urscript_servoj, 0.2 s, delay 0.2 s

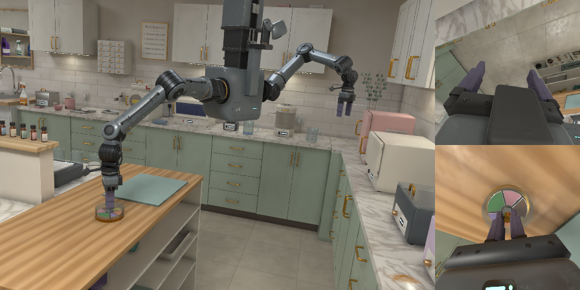R joints 114 65 121 74 40 22 55, 86 -783 935, 0 0 -100, -93 36 0, 17. L joints -7 134 5 107 -70 40 120, 400 473 1279, 0 0 -100, 0 -100 0, 94. Torso joints 608. Base. Camera 1268 -1430 1506, -67 70 -23, 71 70 8
servoj([1.9941, 1.1291, 2.1159, 1.2944, 0.6895, 0.3926, 0.9535]) # right
rq_move(210) # right
servoj([-0.1297, 2.3441, 0.0934, 1.8748, -1.2147, 0.6973, 2.0959]) # left
rq_move(0) # left
set_torso([0.608])
set_base([0.000, 0.000, 0.0000])

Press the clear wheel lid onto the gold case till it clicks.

servoj([1.9807, 1.1406, 2.1414, 1.2838, 0.6757, 0.3940, 0.9474]) # right
rq_move(254) # right
